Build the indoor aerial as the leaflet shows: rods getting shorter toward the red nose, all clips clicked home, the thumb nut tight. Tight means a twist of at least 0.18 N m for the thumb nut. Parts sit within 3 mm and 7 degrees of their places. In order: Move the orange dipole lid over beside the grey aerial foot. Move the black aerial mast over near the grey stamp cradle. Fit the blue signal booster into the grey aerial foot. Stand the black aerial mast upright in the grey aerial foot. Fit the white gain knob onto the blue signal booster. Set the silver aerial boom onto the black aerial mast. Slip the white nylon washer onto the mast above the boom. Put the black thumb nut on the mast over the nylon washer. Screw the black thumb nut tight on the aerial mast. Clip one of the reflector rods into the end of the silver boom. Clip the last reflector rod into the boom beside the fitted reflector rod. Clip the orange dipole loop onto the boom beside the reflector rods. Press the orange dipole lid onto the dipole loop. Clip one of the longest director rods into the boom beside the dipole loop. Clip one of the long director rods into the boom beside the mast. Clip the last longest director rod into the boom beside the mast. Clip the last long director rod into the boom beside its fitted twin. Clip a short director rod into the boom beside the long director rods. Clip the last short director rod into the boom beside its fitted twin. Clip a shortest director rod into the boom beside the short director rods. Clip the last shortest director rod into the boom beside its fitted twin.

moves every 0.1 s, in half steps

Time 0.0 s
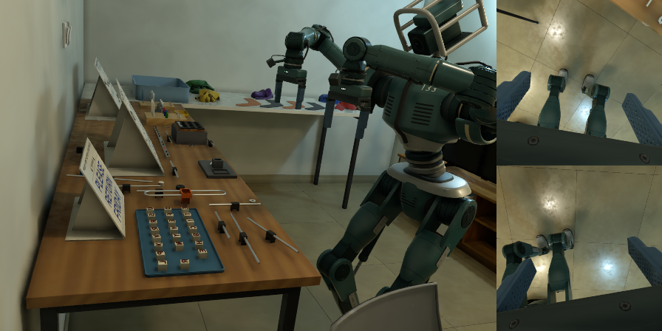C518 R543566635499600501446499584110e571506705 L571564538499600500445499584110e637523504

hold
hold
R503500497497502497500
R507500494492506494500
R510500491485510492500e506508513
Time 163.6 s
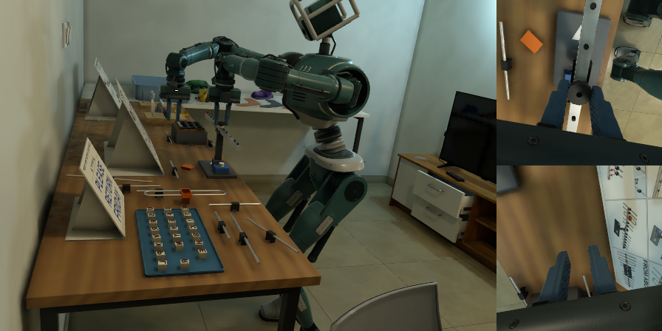C518 R439596664500600500403500474023e476528727 L486589630501600500599500512026e521534563

L500500500501614502500e499510498
L498500501501612504500
L498500501501612504500
L498500501501614504500e501506498
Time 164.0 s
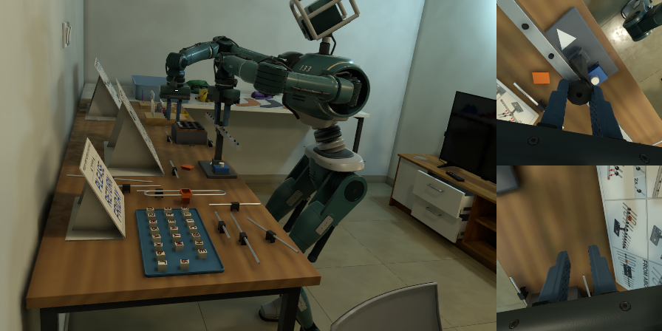C518 R439596664500600500403500474023e476528727 L486589630501600500583499444026e520537563

L498500501501614504500
L498500501502614506500
L498500501502612506500
L498500501501614504500e503502495
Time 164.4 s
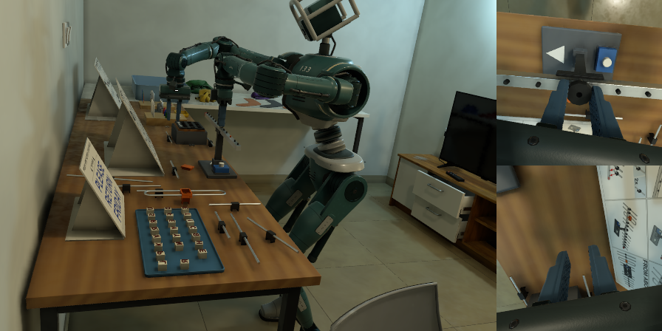C518 R439596664500600500403500474023e476528727 L486589630501600499506499400026e520539564

L500500500501614504500
L500500500501614504500
L500500500503612503500
L500500500502588501500
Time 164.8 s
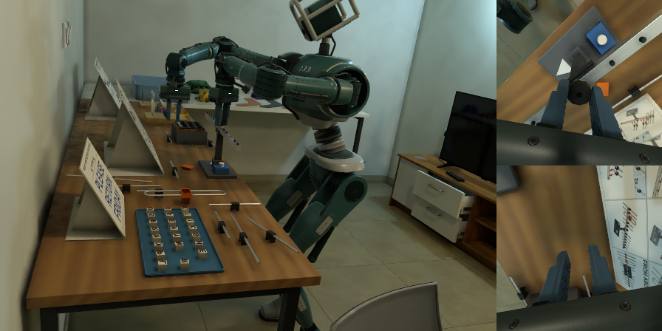C518 R439596664500600500403500474023e476528727 L486589630500600500432500426026e520540563

L500500500501546502500
hold
hold
L498498501500500500510
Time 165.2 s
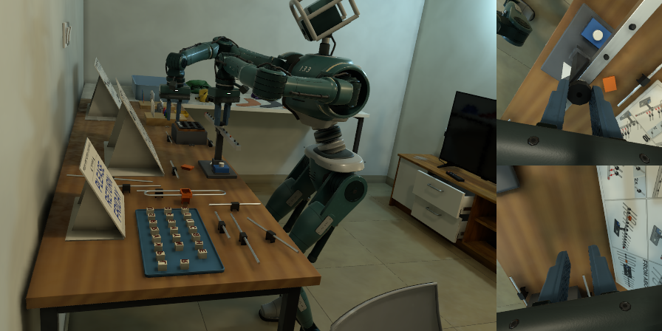C518 R439596664500600500403500474023e476528727 L486589630500600500424500435027e520541563

hold
L500500500
hold
L500500500500492500500
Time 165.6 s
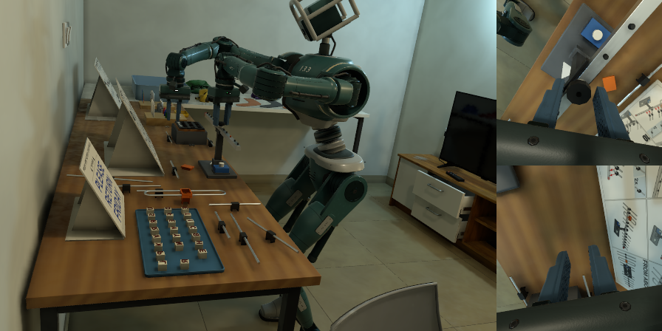C518 R439596664500600500403500474023e476528727 L486589630500600500424500435036e520540563

L500500500502458499500e503490497
L500500500502420499500
L500500500499400498500
L500500500499398498500
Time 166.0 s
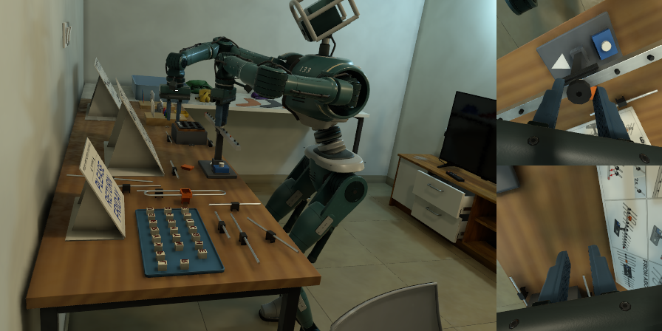C518 R439596664500600500403500474023e476529727 L486588630500600500471500404036e520539563

L500500500501396498500
L500500500501396498500e501492498
L500500500501396498500
L500500500499396498500
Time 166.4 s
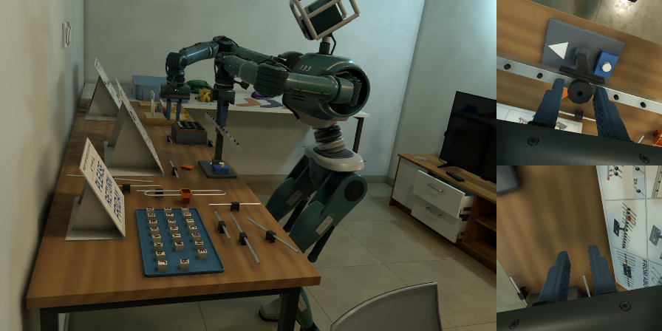C518 R439596664500600500403500474023e476528727 L486588630500600500544500410036e520538563

L502502499499396498500e502490499
L500500500499396498500
L500500500499396498500
L500500500501396498500e502490499
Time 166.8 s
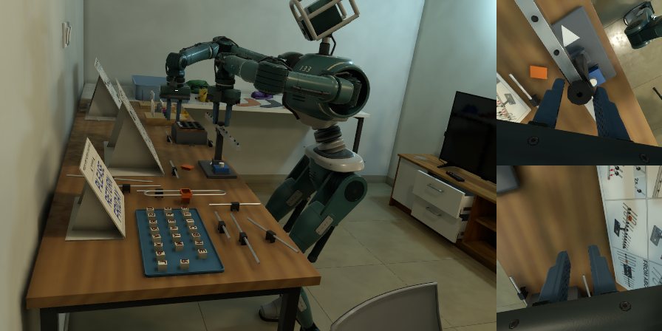C518 R439596664500600500403500474023e476528727 L486589630500600500593500464036e520536563

L500500500502396499500
L500500500499396498500
L500500500499396498500
L500500500501396498500e501490502
